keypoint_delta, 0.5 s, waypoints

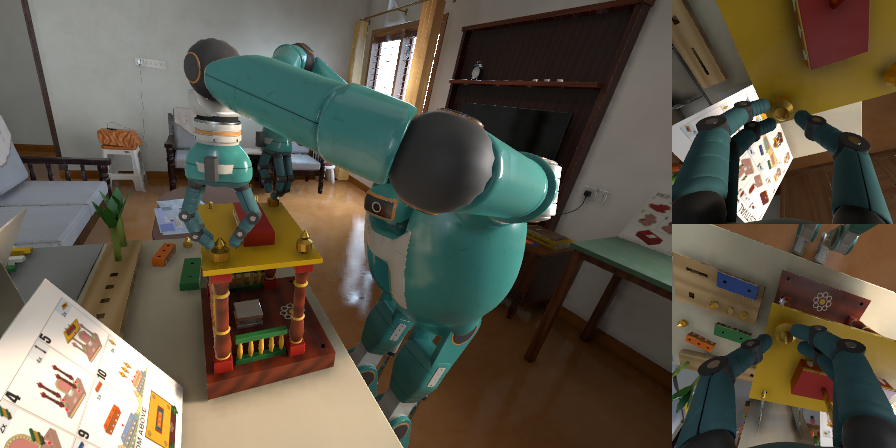R -123 225 710, 0 100 0, 69 0 -73, 24, tips 0 -22 145, 12 15 145, -12 23 147. L -152 226 437, 0 100 0, 100 0 5, 23, tips 0 20 145, 12 -24 147, -12 -16 146. Base. Camera 539, 5 38 92, 99 -12 0

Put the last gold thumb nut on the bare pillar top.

R433481551457501496541501504t500484500i500521501m500515500 L507461504510501534489500460t500512501i500492499m500485501 B500500500
